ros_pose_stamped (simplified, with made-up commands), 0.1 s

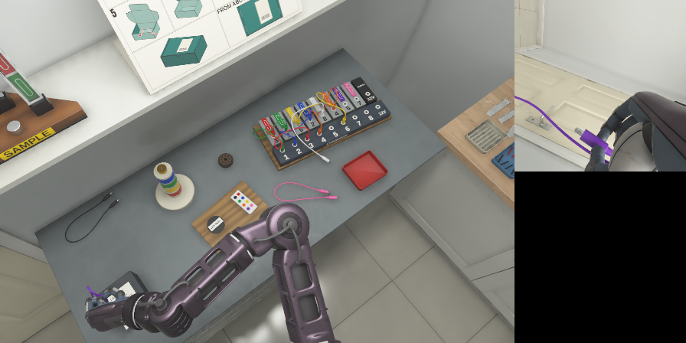R 532 -259 458, 71 -54 -46, 60 80 0, 0, tips 15 30 90, 15 47 92, 6 38 53, -9 36 47, -19 35 42. Base. Camera 181 -220 1261, 8 -41 -91, -99 -16 -2
pose: {position: {x: 0.5318, y: -0.2588, z: 0.4577}, orientation: {x: 0.271, y: 0.810, z: -0.166, w: 0.492}}
gripper: {position: 0.0000}
thumb: {thumb_x: 0.0145, thumb_y: 0.0300, thumb_z: 0.0895}
index: {index_x: 0.0154, index_y: 0.0475, index_z: 0.0915}
middle: {middle_x: 0.0056, middle_y: 0.0377, middle_z: 0.0529}
ring: {ring_x: -0.0086, ring_y: 0.0362, ring_z: 0.0470}
little: {little_x: -0.0185, little_y: 0.0349, little_z: 0.0424}
base: {forward: 0.0000, left: 0.0000, turn_left: 0.000}

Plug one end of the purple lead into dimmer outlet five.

pose: {position: {x: 0.5291, y: -0.1857, z: 0.4567}, orientation: {x: 0.156, y: 0.834, z: -0.096, w: 0.521}}
thumb: {thumb_x: 0.0193, thumb_y: 0.0524, thumb_z: 0.0738}
index: {index_x: 0.0214, index_y: 0.0246, index_z: 0.0724}
middle: {middle_x: 0.0056, middle_y: 0.0377, middle_z: 0.0528}
ring: {ring_x: -0.0087, ring_y: 0.0363, ring_z: 0.0469}
little: {little_x: -0.0177, little_y: 0.0342, little_z: 0.0430}
base: {forward: -0.0001, left: -0.0001, turn_left: 0.000}
